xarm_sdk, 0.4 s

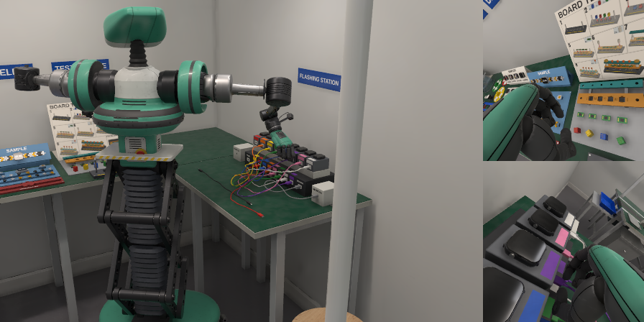R 270 -545 110, 1 -7 -100, -81 -58 3, 5, tips 17 33 106, 18 61 108, 6 44 73, -10 40 63, -21 38 57. L 374 361 247, -1 1 -100, -25 -97 0, 8, tips 18 -31 107, 18 -64 108, 6 -44 75, -10 -40 66, -21 -39 59. Base. Camera -1655 -576 763, 94 11 -32, 12 -99 0
right.set_servo_cartesian([269.8, -545.3, 109.9, 178.1, -3.8, -54.4])
right.set_gripper_position(42)
right.move_thumb(17.5, 32.9, 106.2)
right.move_index(18.1, 61.5, 107.8)
right.move_middle(6.1, 43.7, 73.3)
right.move_ring(-9.6, 40.3, 63.2)
right.move_little(-20.8, 38.3, 57.4)
left.set_servo_cartesian([374.3, 361.2, 246.5, -179.8, 0.5, -14.4])
left.set_gripper_position(74)
left.move_thumb(17.9, -30.5, 106.8)
left.move_index(17.7, -64.1, 107.9)
left.move_middle(6.4, -43.8, 74.6)
left.move_ring(-10.1, -40.3, 65.8)
left.move_little(-21.2, -39.0, 59.5)
base.move(0.0, 0.0, 0.0)

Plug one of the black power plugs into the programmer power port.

right.set_servo_cartesian([265.2, -541.0, 115.4, 178.2, -3.6, -53.9])
right.set_gripper_position(65)
right.move_thumb(17.4, 30.8, 106.7)
right.move_index(17.8, 63.5, 107.7)
right.move_middle(6.0, 43.8, 74.6)
right.move_ring(-9.7, 40.1, 65.7)
right.move_little(-21.3, 39.4, 59.5)
left.set_servo_cartesian([374.6, 360.3, 246.7, -179.8, 0.5, -14.4])
left.set_gripper_position(78)
left.move_thumb(18.0, -30.5, 106.8)
left.move_index(17.6, -63.8, 107.9)
left.move_middle(6.3, -44.0, 74.7)
left.move_ring(-10.2, -40.3, 65.4)
left.move_little(-21.6, -38.9, 59.4)
base.move(0.2, -0.1, 0.0)
